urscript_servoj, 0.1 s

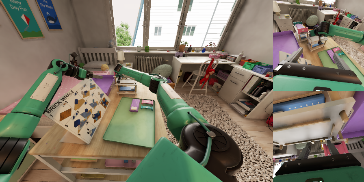R joints 82 43 -77 51 -138 67 -118, 837 -588 158, 48 -53 -70, 73 68 -1, 59. L joints 83 -16 -45 39 -94 63 -42, 733 -276 319, 10 -88 -47, -99 -12 1, 110. Torso joints 509. Base. Head -45 34. Camera 109 -55 581, 59 -59 -55, -71 -71 0
servoj([1.4298, 0.7587, -1.3525, 0.8962, -2.4019, 1.1744, -2.0657]) # right
rq_move(119) # right
servoj([1.4412, -0.2746, -0.7830, 0.6775, -1.6383, 1.1007, -0.7376]) # left
rq_move(0) # left
set_torso([0.509])
set_base([0.000, 0.000, 0.0000])
set_head([-0.7851, 0.5918])

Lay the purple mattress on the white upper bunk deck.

servoj([1.4480, 0.7868, -1.3328, 0.9552, -2.3795, 1.2380, -2.0177]) # right
servoj([1.4409, -0.2740, -0.7835, 0.6798, -1.6388, 1.1007, -0.7360]) # left
set_base([0.000, 0.000, 0.0003])
set_head([-0.7839, 0.5923])
